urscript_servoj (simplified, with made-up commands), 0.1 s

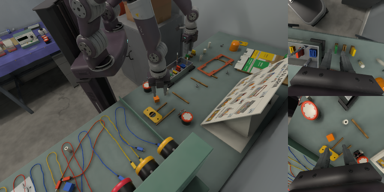R joints 21 20 23 121 0 16 64, 339 -297 100, 0 0 -100, 100 10 0, 40. L joints -11 49 16 73 0 42 -38, 538 95 69, 0 0 -100, 75 66 -1, 28. Torso joints 761. Base. Camera 351 -757 618, -13 64 -75, 99 4 -13
right: servoj([0.3683, 0.3558, 0.4003, 2.1044, -0.0086, 0.2813, 1.1136])
right: rq_move(146)
left: servoj([-0.1922, 0.8638, 0.2801, 1.2697, 0.0067, 0.7292, -0.6638])
left: rq_move(178)
set_torso([0.761])
set_base([0.000, 0.000, 0.0000])

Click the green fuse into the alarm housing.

right: servoj([0.3679, 0.3565, 0.4001, 2.1036, -0.0092, 0.2820, 1.1144])
left: servoj([-0.1944, 0.8699, 0.2875, 1.2708, 0.0038, 0.7072, -0.6507])
left: rq_move(197)
